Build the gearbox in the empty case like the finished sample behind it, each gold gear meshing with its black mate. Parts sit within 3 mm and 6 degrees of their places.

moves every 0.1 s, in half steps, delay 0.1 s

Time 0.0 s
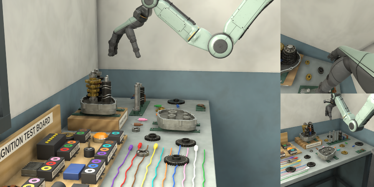C512 R483547684500600500413500550115t519487648i527625649m505626650r484626645e582535659

hold
E501491
E504470
E507449
E508443
E506457
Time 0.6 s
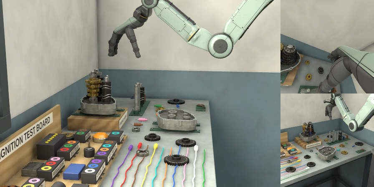C512 R483547684500600500413500550115t519487648i527625649m505626650r484626645e582535659

hold
hold
hold
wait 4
Rr500499500
Ri501500500m501500500r500479501
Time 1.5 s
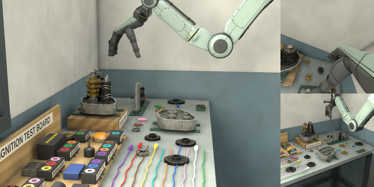C512 R483547684500600500413500550115t519487648i527625649m505626650r484626645e582535659

Ri503500500m502500500r500444487
Rm503500500r502427452
Rr503448440
Rr503479453
hold
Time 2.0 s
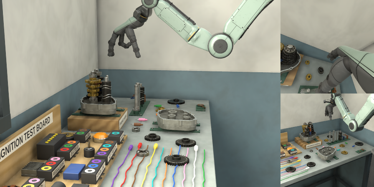C512 R483547684500600500413500550115t519487647i530625649m508626650r486549594e582535659

Rr500499492
R502502500t500501500i500496501m500499500r500500495
R508516496t500505501i500493501m500495500
R518534491t500508501i500490501m500492500
R529552485t500510501i501490500m500490500
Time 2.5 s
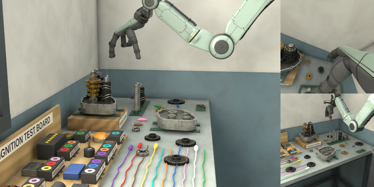C512 R484549683500600500413500550112t520490648i530619650m508623650r487548580e583536658

R537566483t500510500i501490499m500489500
R541574481500502500500t500510500i500490500m500489500
R539572481t500511500i500490500m500489500
R533560483t500511500i500489500m500489500
R522542489t500511500i500489500m500489500
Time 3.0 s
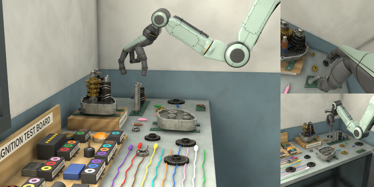C512 R494567678500600500414500551079t520506649i531603650m508606650r487548580e598544655

R512522494t500511500i500489500m500489500
R504508498t500510500i500489500m500489500
Rt500510500i500489500m500489500
Rt500509500i500495500m500489500
Rt500509500i500496500m500495500
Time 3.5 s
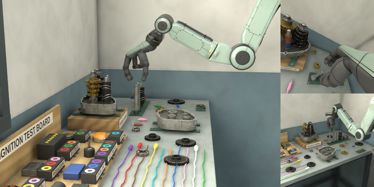C512 R496571677500600500414500551045t520522649i531585650m508588650r487548580e603546653

Rt500503500m500496500
Rt500503500
R500506500t500508498i499495499m500494499r500500499
R500522502t500502500i500499500m500499500r500501500
R500538502m500501500
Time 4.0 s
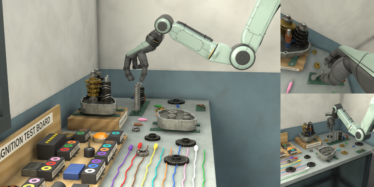C512 R496572677500600500414500551030t520532648i530581650m508581650r487548579e603546653

R500546500r500500501
R500542500i500501500
R500530500i500501500
R500520500
hold
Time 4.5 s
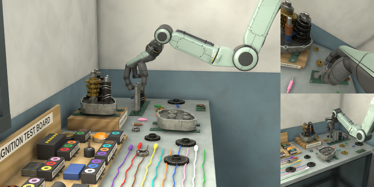C512 R496583677500600500414500551034t520530649i531582650m508583650r487548580e606547653

R502502500
hold
hold
R500500500t500503500i500497500m500497500
Rt500506500i500495500m500495500
Ri500495500m500495500
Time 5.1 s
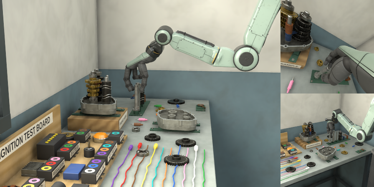C512 R496583677500600500414500551031t520531649i531581650m508581650r487548580e607548653

Rt500505500i500495500m500495500
Rt500504500i500495500m500495500
Rt500504500i500495500m500495500
Rt500504500i500495500m500495500
Rt500505500i500494500m500495500
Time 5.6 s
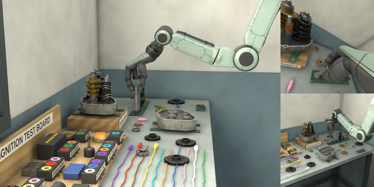C512 R496583677500600500414500551015t520539649i531573650m508573650r487548580e607548653

Rt500505500i500494500m500495500
Rt500505500i500494500m500495500
Rt499500500i500499500m500495500
Rt500505498i499497499m500498499r500500499
Rt501511496i499495498m500496497r500500496
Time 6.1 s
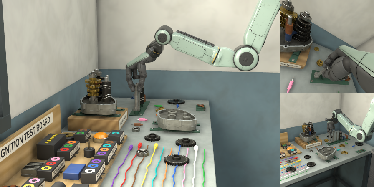C512 R496583677500600500414500551007t520541649i531568651m508568651r487548580e606548653

Rt501513496i499495498
Ri499494498m500495498r500500496
Rr500500497
Rr500500497
Rr500500497
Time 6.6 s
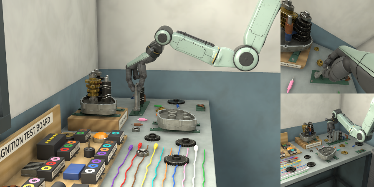C512 R496583677500600500414500551005t520544649i531567650m508568650r487548575e607548653

Rr500501497
R500494500r500501497
R500480500
R504464492t501512497m499494497r500501497
R515456474t501513496i498493498
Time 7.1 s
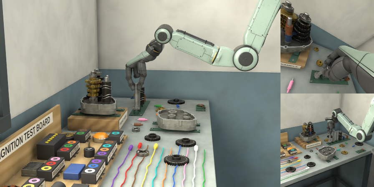C512 R496581677500600500414500551005t520544649i531567650m508568650r487549570e606547653

R530456453t501515495i498492497m499493496
R544464431r499502499
R551474418m500493497
R555478412
R555478412
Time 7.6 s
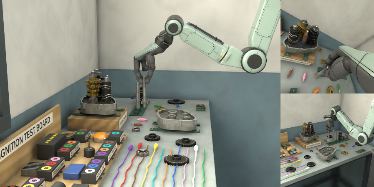C512 R506572661499600500414499551003t520545648i531567650m508567649r486552568e612549649

R555478412
R555478412
R553478412
R553478412
R553478412
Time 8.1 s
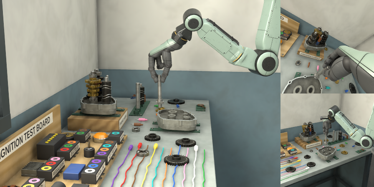C512 R521566637499600500414499551003t520545648i531567650m508567650r486552568e622551644

R549488422
R536512445
R519524469
R506516486
R502504498
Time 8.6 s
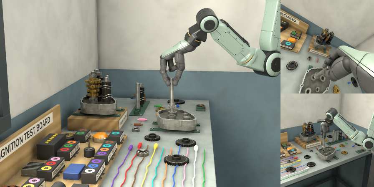C512 R531567621500600500414500551003t520545648i531567650m508567650r486552568e626552642

R500500500500500500500
hold
hold
R504502500500500504500
R506504500502500506500
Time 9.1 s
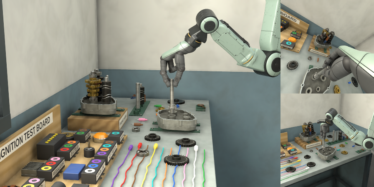C512 R531567621500600500414499551003t520545648i531567650m508567650r486552568e627552642

R504506500
R502508500500500502500
R500510500
R500508500
R500508500
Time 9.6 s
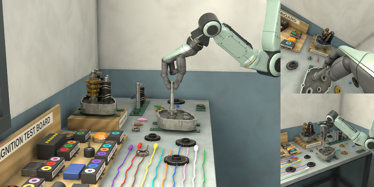C512 R531570621497600501414497551003t520545648i531567650m508567650r486552568e630552644

R500510500
hold
hold
hold
R500508500
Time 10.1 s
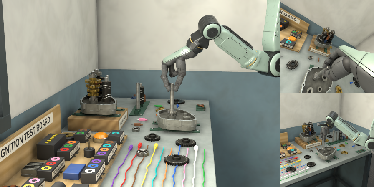C512 R531572621497600501414497551003t520545648i531567650m508567650r486552568e631552644

R500516500
hold
R500502500
Ri498491496
hold
Rt501511497i498493498m500495498
Rt500504499i499498499m500498499
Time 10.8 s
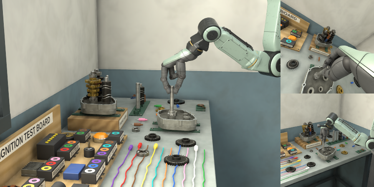C512 R531574621497600501414497551004t520544649i531567650m508567650r486552568e632552645

Rt500499500i500501500m500501500
hold
R500502500t500499500i500501500m500501500
Ri500501500m500501500
Rt500497500i500503500m500503500
Rt500493500i500508500m500508500r500498503
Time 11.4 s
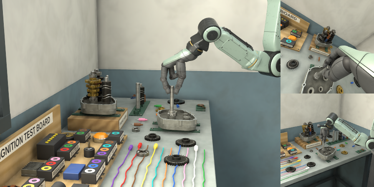C512 R531574621497600501414497551008t520542649i531570650m508569650r486552568e632552645

Rt500490500i499511500m500512500r501497507
Rt500491500m500510500r501497508
Rt500495500m500505500r500499507
Rr500500505
Rr500500503
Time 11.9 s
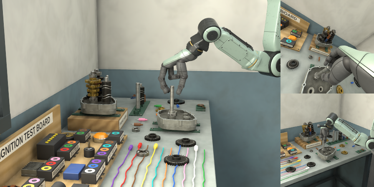C512 R531574621497600501414497551030t520532649i530581650m508581650r486549577e632552645

hold
Rr500500501
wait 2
R500484500t500498500i500502500m500501500
R500466502
R498448508
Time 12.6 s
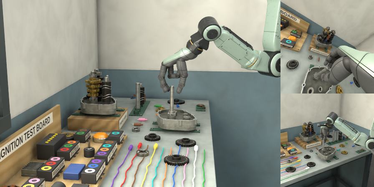C512 R531572621497600501414497551032t520531649i530582650m508582650r487549579e631552644

R491444518m500501500
R476466547
R461496577
R455512591500500498500
R453512592
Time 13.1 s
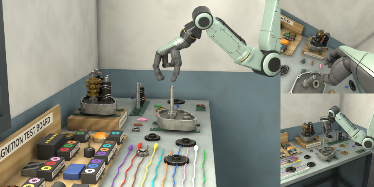C512 R525564634497600501414497551034t520529649i530583650m508583650r487549579e626552644

R453512590
R455512591500500500500
R455514591
R455512593502502500500
R455514593502502500500
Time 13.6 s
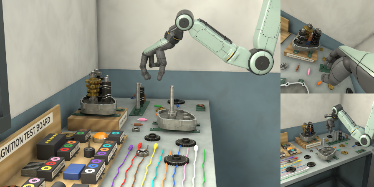C512 R512567659499600500414499550034t520529649i530583650m508583650r487549579e618551647

R453514592500500500500
R455514591
R457512589
R464510573502500500500
R472506555
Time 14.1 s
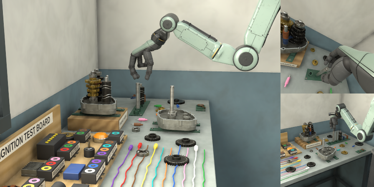C512 R501571683500600499414500551034t520530649i530583650m508583650r487549579e607548654

R485504530
hold
hold
hold
R498518500
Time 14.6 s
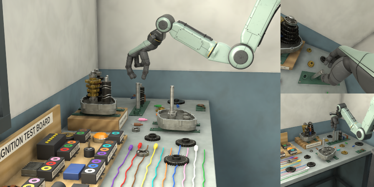C512 R498571689500600500414500551034t520529649i530583650m508583650r487549579e603546657

R496536500
R498546500
R500544500
R502534500
R502522500
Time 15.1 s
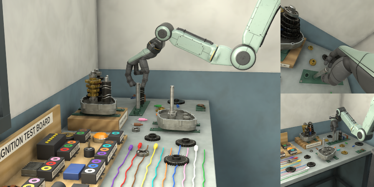C512 R497581689500600500414500551034t520529649i530583650m508583650r487549579e606547656

R500512500
hold
hold
hold
Rt500504500i500495500m500497500
Rt500506500i500494500m500495500
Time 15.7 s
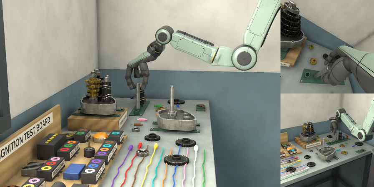C512 R497583689500600500414500551034t520530649i530583650m508583650r487549579e607547656

Ri500494500
Rt500505500i500494500m500495500
Rt500504500i500494500m500495500
Rt500504500i500494500m500495500
Rt500504500i500493500m500495500
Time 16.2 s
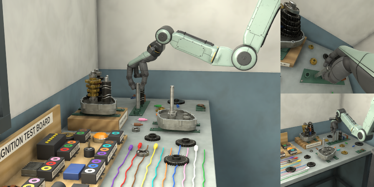C512 R497583689500600500414500551017t520537649i531573650m508575650r487549579e607547656

Rt500505500i500494500m500495500
Rt500505500i500493499m500495500
Rt500501500i500497499m500499500
Rt500507497i499496498m500498498r500500499
Rt501513496i499494498m500495497r500500496
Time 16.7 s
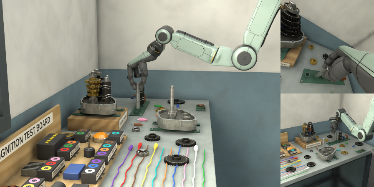C512 R497583689500600500414500551010t520540649i531567650m508571650r487549579e607547656

Rt502517494i498493497m500493496
Rt502515495r500500496
Ri498492497m499492497r500500497
Rr500500497
Rr500501497
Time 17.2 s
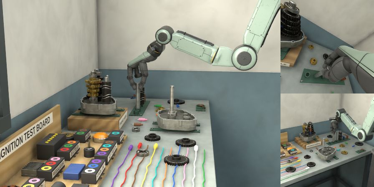C512 R497584689500600500414500551007t520542648i531566650m508571649r487549574e607547656

hold
Ri498493498r500501497
R500490500
R500476500r500501497
R506462490
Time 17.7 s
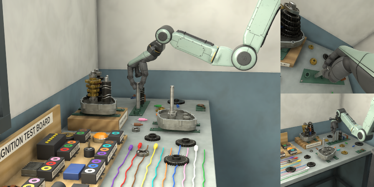C512 R497582689500600500414500551007t520542648i531566650m508570650r487550570e606547656

R519454475
R534458453
R546468432
R553478418
R555478416
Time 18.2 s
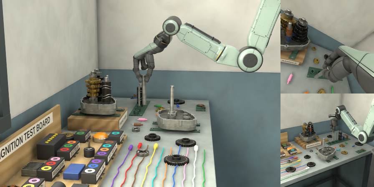C512 R505573677499600501414499551007t520542648i531566650m508570650r487551568e611549653

R557478416498500498500
R557478416
R557478416
R555478414
R555478414
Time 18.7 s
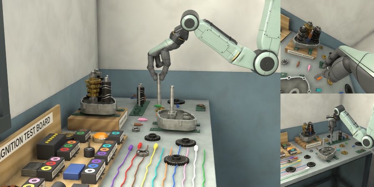C512 R521567654499600500414499551007t520542648i531566650m508570650r487551568e623552647

R557478416
R548492430
R532516453
R515524474
R504514490
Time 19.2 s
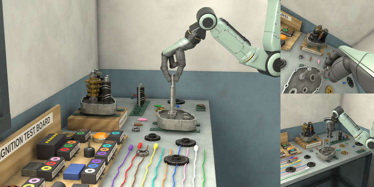C512 R533566636500600500414500551007t520542648i531566650m508570650r487551568e632552646

hold
hold
hold
R502502498502500504500
R500506496504500508500
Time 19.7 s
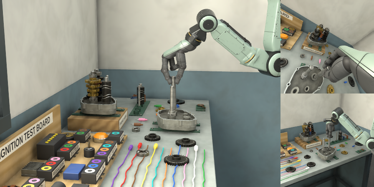C512 R533567635500600500414500551007t520542648i531566650m508570650r487551568e632552646

R500508498
R500508500502500502500
R500508500
R500508498
R502508500
